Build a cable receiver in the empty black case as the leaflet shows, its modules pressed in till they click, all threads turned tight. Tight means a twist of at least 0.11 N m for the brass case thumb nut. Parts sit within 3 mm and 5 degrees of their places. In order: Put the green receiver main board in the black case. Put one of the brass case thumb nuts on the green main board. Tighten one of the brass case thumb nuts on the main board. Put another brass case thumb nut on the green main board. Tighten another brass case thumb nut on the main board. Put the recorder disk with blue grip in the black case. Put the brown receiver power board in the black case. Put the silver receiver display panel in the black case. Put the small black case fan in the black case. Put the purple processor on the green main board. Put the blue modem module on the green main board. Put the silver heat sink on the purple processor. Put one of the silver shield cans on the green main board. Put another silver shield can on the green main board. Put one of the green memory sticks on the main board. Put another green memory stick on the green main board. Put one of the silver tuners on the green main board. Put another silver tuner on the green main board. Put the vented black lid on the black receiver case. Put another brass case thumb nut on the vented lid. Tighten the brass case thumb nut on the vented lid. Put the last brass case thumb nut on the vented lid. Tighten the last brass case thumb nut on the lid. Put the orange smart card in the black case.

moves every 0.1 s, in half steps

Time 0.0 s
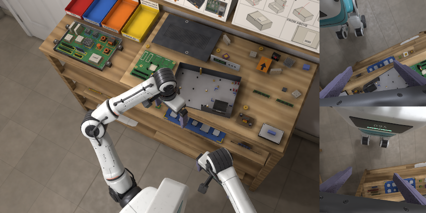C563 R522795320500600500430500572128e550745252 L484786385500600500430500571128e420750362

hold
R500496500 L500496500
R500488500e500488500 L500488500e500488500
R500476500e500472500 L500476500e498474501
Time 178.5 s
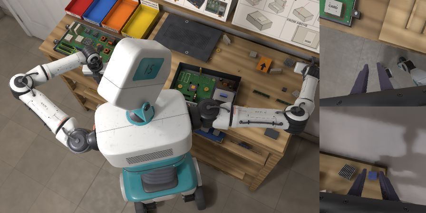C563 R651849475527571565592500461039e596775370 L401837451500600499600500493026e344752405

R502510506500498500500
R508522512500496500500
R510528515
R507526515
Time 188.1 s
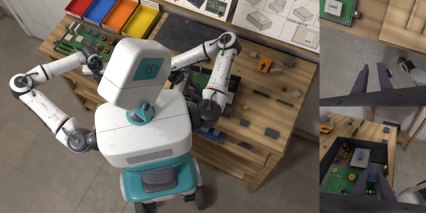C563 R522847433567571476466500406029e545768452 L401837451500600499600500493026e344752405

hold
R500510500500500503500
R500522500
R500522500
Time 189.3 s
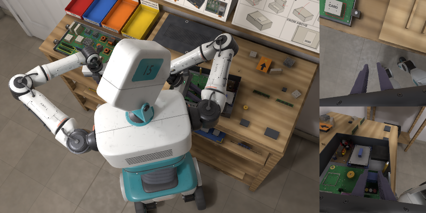C563 R522852433569568476466501406029e542771453 L401837450500600500600500493026e344752405

R500538494
hold
hold
R499522498
R500510500
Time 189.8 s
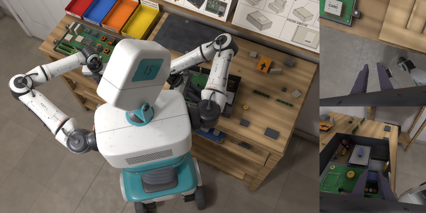C563 R522852433569569476467501406029e543771453 L401837450500600500600500493026e344752405

R498502501
R498496501
hold
hold
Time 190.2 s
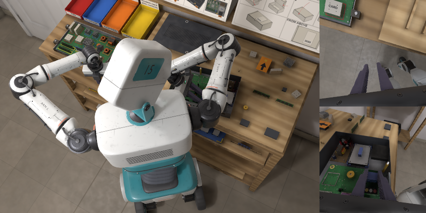C563 R522852433566571476466500406029e544771452 L401837451500600499600500493026e344752405

hold
hold
R498496501501500502510
R498496501501500502509
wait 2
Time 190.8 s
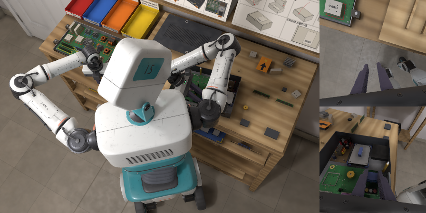C563 R522852433566571476466500406035e544771452 L401837451500600499600500493026e344752405

hold
hold
R500494500
R500478500
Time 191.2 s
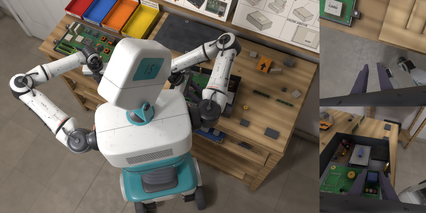C563 R522850433566571476466500406038e545770452 L401837451500600499600500493026e344752405

R502474499500504500500
R503482497500512500500
R506490498499520498500
R507494499499530498500
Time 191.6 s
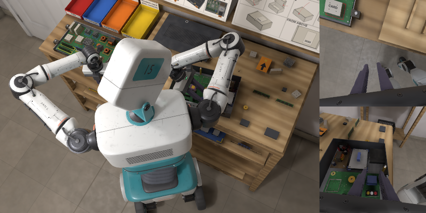C563 R523846432563571468455500411038e548768451 L401837451500600499600500493026e344752405

R506496498500536500500
R506498498500536500500
R506498498499536498500
R506498498499538498500e531498484
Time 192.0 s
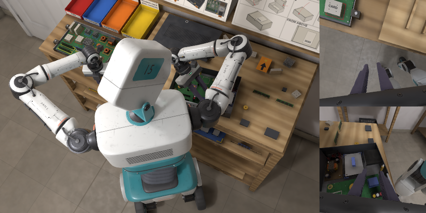C563 R524846432551571451432499427038e555768447 L401837451500600499600500493026e344752405

R507498499499538498500
R507498499499536498500
R504498499500536500500
R504498499500536500500
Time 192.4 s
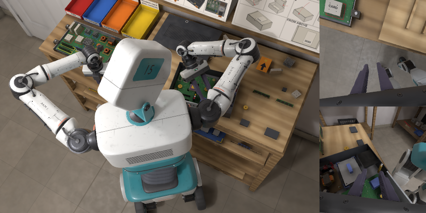C563 R525845432536570439414500450038e562769443 L401837451500600499600500493026e344752405

R504496499499536498500
R503496500499536498500
R504498502500536500514e530498477
R504498502500536500500
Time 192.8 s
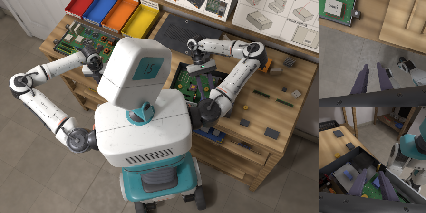C563 R526844432517570430403500476038e569769438 L401837451500600499600500493026e344752405

R503498503498536501500
R503498503497536500500
R503496503499538498500
R504496505500538500500
